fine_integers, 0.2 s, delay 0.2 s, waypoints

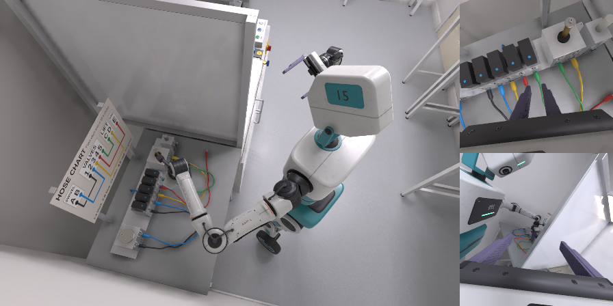R 341 -171 353, 11 99 -7, 92 -8 39, 128. L 496 482 90, 31 12 -94, 32 -95 -2, 28. Base. Camera 8 609 1243, 30 -33 -89, -72 -69 1
34073,-17132,35339,-11373,-15228,-15318,12800,49631,48206,9030,-29902,-4836,-5129,2829,0,0,0

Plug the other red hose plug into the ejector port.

34102,-17178,35319,-11376,-15228,-15320,12800,49056,41694,10310,-30661,-357,-5461,2829,1,-1,0
